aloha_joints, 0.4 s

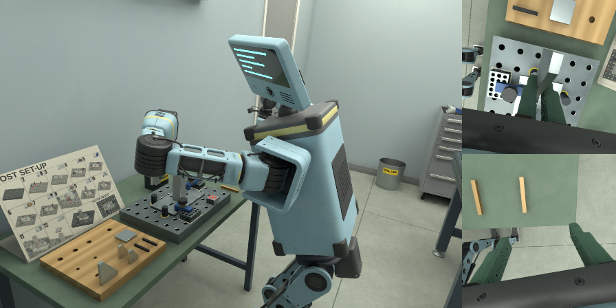R joints 109 95 -75 128 95 -93 27, 343 -435 205, 14 2 -99, 13 -99 0, 79. L joints 120 37 -92 102 94 -103 152, 483 204 204, 0 19 -98, 100 -3 0, 8. Torso joints 456. Base. Camera -217 1086 719, 40 -85 -35, -89 -45 6
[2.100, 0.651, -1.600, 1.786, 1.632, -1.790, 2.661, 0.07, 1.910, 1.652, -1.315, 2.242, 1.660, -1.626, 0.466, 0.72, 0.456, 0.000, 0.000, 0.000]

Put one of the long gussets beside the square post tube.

[2.238, 0.381, -1.687, 1.610, 1.784, -1.741, 2.739, 0.00, 1.909, 1.652, -1.316, 2.242, 1.659, -1.625, 0.466, 0.72, 0.456, 0.000, 0.000, 0.000]
